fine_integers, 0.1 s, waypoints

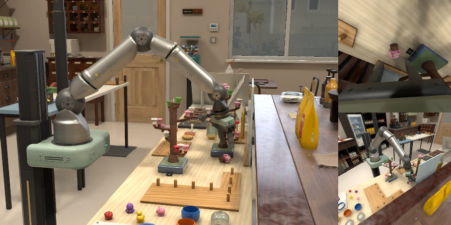R 659 151 85, 20 15 -97, -60 80 0, 55. Camera 740 -1422 526, -20 96 -19, 98 20 0
65879,15090,8504,-9180,27528,1214,5491

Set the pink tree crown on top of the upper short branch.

65879,15095,7804,-9163,27534,1222,5395
